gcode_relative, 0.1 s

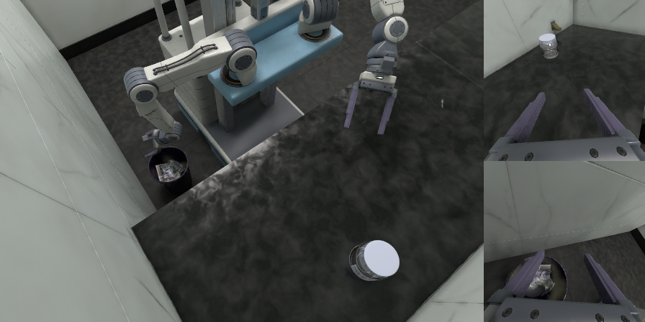R 93 -598 460, -49 -52 -70, -86 39 31, 80. L 740 -91 968, 52 -62 -59, -77 -64 0, 78. Camera 885 -594 1612, -36 25 -90, 59 81 -1

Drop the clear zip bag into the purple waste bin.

M2
